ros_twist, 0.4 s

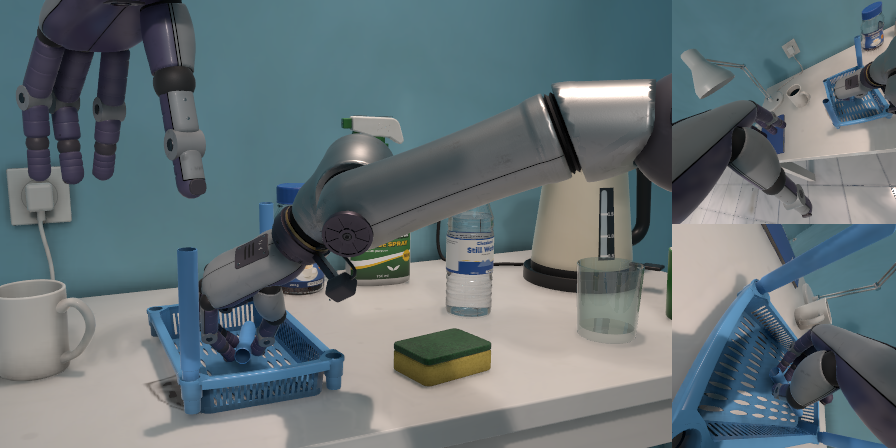R 773 96 27, 41 -28 -87, 57 82 1, 13, tips 16 37 137, 24 67 138, 5 65 137, -11 27 71. L 553 309 261, 0 0 -100, -99 -12 0, 106, tips 17 12 136, 28 -115 137, 5 -116 138, -18 -116 134. Camera 105 503 310, 76 -62 -18, -63 -77 -1

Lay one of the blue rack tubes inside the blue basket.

right_twist: {linear: {x: 0.000, y: 0.000, z: 0.000}, angular: {x: 0.00, y: 0.00, z: 0.00}}
right_gripper: {position: 0.010}
right_thumb: {thumb_x: -0.003, thumb_y: -0.021, thumb_z: 0.006}
right_index: {index_x: 0.002, index_y: 0.015, index_z: 0.005}
right_middle: {middle_x: 0.000, middle_y: 0.007, middle_z: 0.002}
right_ring: {ring_x: 0.000, ring_y: 0.000, ring_z: 0.000}
left_twist: {linear: {x: 0.000, y: 0.000, z: 0.000}, angular: {x: 0.00, y: 0.00, z: 0.00}}
left_gripper: {position: 0.106}
left_thumb: {thumb_x: 0.000, thumb_y: 0.000, thumb_z: 0.000}
left_index: {index_x: 0.000, index_y: 0.000, index_z: 0.000}
left_middle: {middle_x: 0.000, middle_y: 0.000, middle_z: 0.000}
left_ring: {ring_x: 0.000, ring_y: 0.000, ring_z: 0.000}
